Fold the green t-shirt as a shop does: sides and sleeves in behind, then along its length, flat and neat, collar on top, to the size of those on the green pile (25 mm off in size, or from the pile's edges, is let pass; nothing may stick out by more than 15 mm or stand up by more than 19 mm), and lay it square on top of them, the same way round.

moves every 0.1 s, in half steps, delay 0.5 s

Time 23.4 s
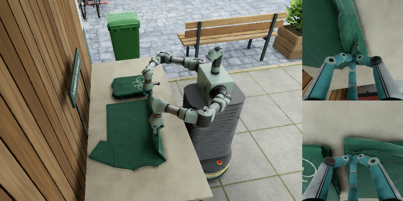C541 R483814627500600500462500407000t500491644i504503642m495505643e513757691 L496790503492600499595508529001t500509644i507495644m493495643e566732476

R482508498 L447530490499496506500
R484510496 L451534490499496506500
R484510498 L453536491499496506500
R486510498 L458536493499494506500
R490506499 L470526497
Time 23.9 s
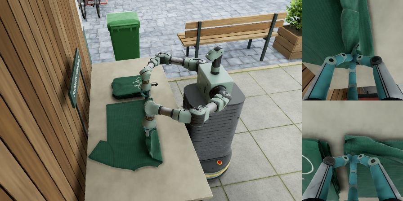C541 R478815626500600500462500407000t500491644i504503642m495505643e512757689 L483794501489599498594511532001t500509644i507495644m493495643e558735482

hold
R500500500 L496504500
L502498500500500502500
hold
hold
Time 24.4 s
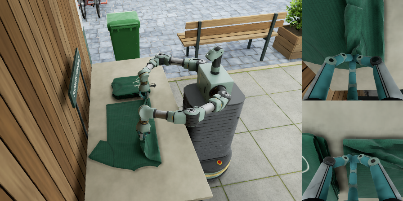C541 R475817626500600500462500407000t500491644i504503642m495505643e511758686 L473801499486599497593514535001t500509644i507495644m493495643e551740486

hold
hold
hold
hold
hold
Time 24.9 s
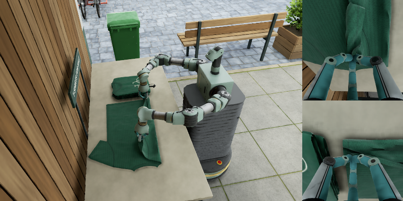C541 R474818625500600500462500407000t500491644i504503642m495505643e511759686 L471804499484599497592516536001t500509644i507495644m493495643e550742487

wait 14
R504492502 L512484503500502498500
R506486503 L522468504
R510482503 L532454506500502496500
R512478501 L540446506500502496500
R514478502 L543444509501504494500
R514478504 L547442509501504494500
R516478504 L549442510501506492500
R518480504 L553442510501506492500e525454497
R520480504 L555446512501506492500e526440503
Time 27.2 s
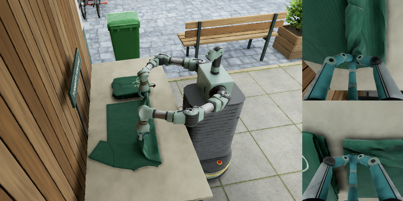C541 R474817626500600500462500407000t500491644i504503642m495505643e511758686 L473800499485599497593515535001t500509644i507495644m493495643e551740486

R520482504 L557448512501506492500e531420514
R522484504 L557456510501504490500e532414522
R522488504 L549466510501504492500e524438517
L534478506e513468510
R510494503
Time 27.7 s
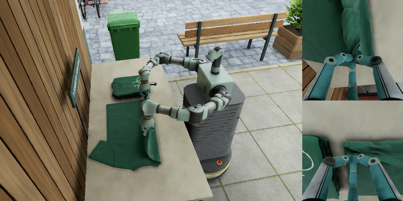C541 R477813626500600500462500407000t500491644i504503642m495505643e512756688 L482790501489599498594511532001t500509644i507495644m493495643e557732484

hold
hold
hold
hold
hold
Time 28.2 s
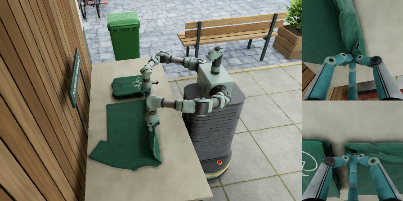C541 R480810627500600500462500407000t500491644i504503642m495505643e513755690 L492782503494600499596506529001t500509644i507495644m493495643e564719485

hold
hold
hold
hold
hold
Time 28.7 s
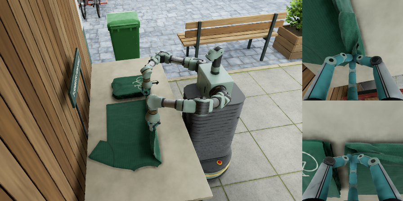C541 R481810627500600500462500407000t500491644i504503642m495505643e513754690 L492782503495600499596505529001t500509644i507495644m493495643e564719485

hold
R504498500 L510494503500496500500
R508496501 L518488504500494498500
R510496501 L526484505500492498500
R514496504 L532484506500490496500
R514496504 L536486506500488496500
R516496504 L540488506501486494500
R518496504 L543490509501486494500e513502487
R520498504 L545494509501486494500e514512481
R522500504 L545498509500488496500
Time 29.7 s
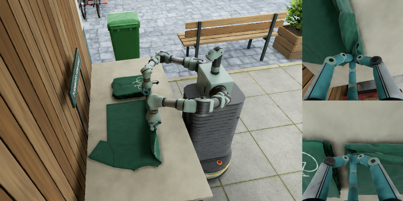C541 R481810627500600500462500407000t500491644i504503642m495505643e513754690 L494781503496600499595504531001t500509644i507495644m493495643e565718484

R522502504 L545504507
R522506504 L545512507
R522508504 L543520509
R522512504 L539526508
R520514504 L535530508
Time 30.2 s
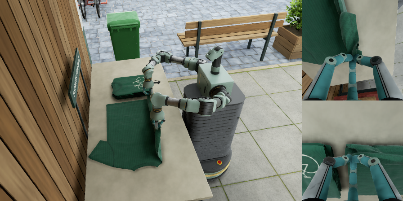C541 R484810627500600500462500407000t500491644i504503642m495505643e514754692 L501779504499600499592501539001t500509644i507495644m493495643e569717482

R518514502 L532528506
R516510502 L528526505
R512506501 L520516504
R508502503 L514508504
hold
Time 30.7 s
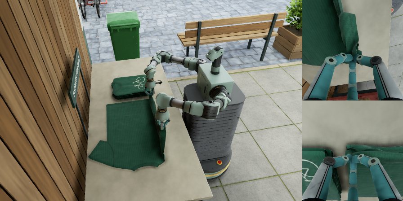C541 R488811628500600500462500408000t500491644i504503642m495505643e514756693 L510782506500600500591500542001t500509644i507495644m493495643e574720477

hold
L502498502
hold
hold
hold
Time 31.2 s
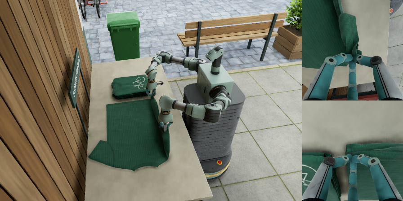C541 R490814628500600500462500407000t500491644i504503642m495505643e515757694 L514787506500600500591500542001t500509644i507495644m493495643e577722474

hold
R496496500500500498500 L492496499
R492494499500500496500 L482494498
R488494499501500494500 L470494495
R484494498501500494500 L464494494500498500500
R482494498501500492500 L460494494
R482494498501500492500 L457496493
R482496498501500492500 L455498493500496502500
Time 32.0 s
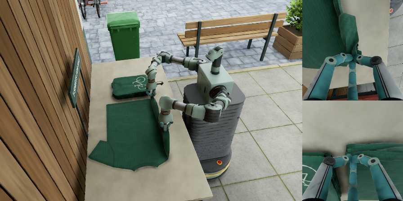C541 R490814628500600500462500408000t500491644i504503642m495505643e515758694 L514787506500600500591500542001t500509644i507495644m493495643e577722474

R480498496501500492500 L453504493500496504500
R480502496503500492500 L451516492499494506500
R480506496503500490500 L449528492499494508500
R480512498503500490500 L447542490499494508500
R482516498501500490500 L447552490497494508500
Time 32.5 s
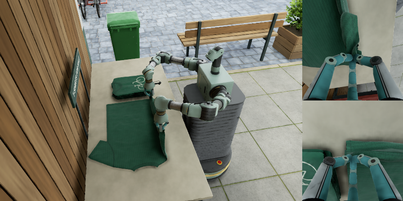C541 R487813628506600501462503408000t500491644i504503642m495505643e513757692 L506786505500600500590500543001t500509644i507495644m493495643e572722477

R482518498501500490500 L447560492497494510500
R482518498501500490500 L447564492499494510500
R482518498501500490500 L449564492499494510500
R482518498501500490500 L449560490499496510500
R482516498501500490500 L449556492499496512500
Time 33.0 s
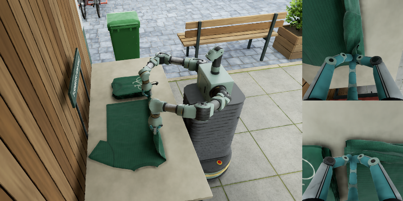C541 R483814627512599502462507408000t500491644i504503642m495505643e512756687 L496791503497600499588503547001t500509644i507495644m493495643e565725480

R482514498501500490500 L451552492499496512500
R484514498503500490500 L453550493499498512500
R486514498503500492500 L455548493499498512500
R486512498503500492500 L457546493499498512500
R488510499501500492500 L460542494499498510500
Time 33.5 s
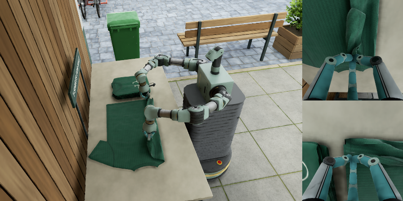C541 R479818626519598503463510408000t500491644i504503642m495505643e510758682 L485804501491600498586509550001t500509644i507495644m493495643e558733482

R488510499501500492500 L464538494497498510500
R490510499501500494500 L466534494497498510500
R490508499501500494500 L470532497499498508500
R492506499 L474528495499498508500
R496502500500500496500 L484518498
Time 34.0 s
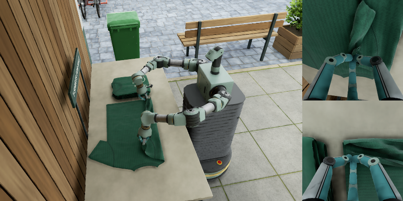C541 R476822626525597504464514408000t500491644i504503642m495505643e508759676 L475814499484599497585515551001t500509644i507495644m493495643e552741485

R500500500
hold
hold
hold
hold
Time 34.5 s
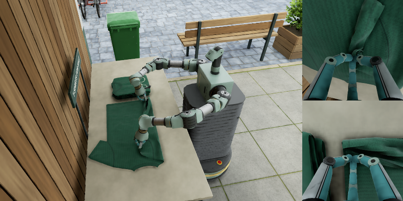C541 R473824625530595505464516408000t500491644i504503642m495505643e507760672 L468821498479598496583520552001t500509644i507495643m493495643e549746487

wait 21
R498500500 L502500500
R492500499 L500502500
R488502499 L498504500
R486500498t500520487i478487482m523485481 L498502502t500480487i475515479m525515480
R488500499500500502500t500519488i480488483m521486483 L498500502t500481488i476514481m523514481
R490498499t500518489i481489485m520486484 L496498502t500482489i477514482m522513482
R490496499500500504500t500513493i487492491m515490490 L496498500t500487492i483510488m517510488
